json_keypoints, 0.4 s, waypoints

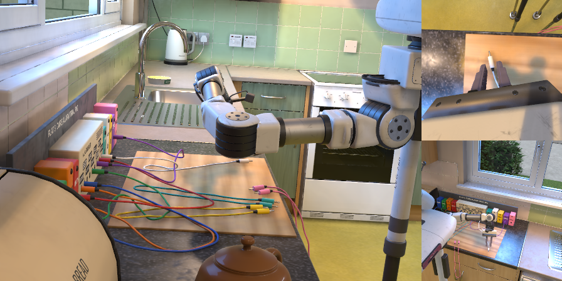R 547 -300 45, -44 -13 -89, -28 96 -1, 22. Base. Camera 705 1407 456, -4 -97 -22, -100 3 7
{"arm": {"points": [600.4, -284.0, 151.4, 553.1, -320.3, 45.1, 541.5, -279.8, 44.8]}, "base": [0.0, 0.0, 0.000]}

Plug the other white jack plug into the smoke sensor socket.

{"arm": {"points": [590.4, -287.1, 130.1, 543.0, -323.2, 23.9, 531.6, -282.7, 23.5]}}
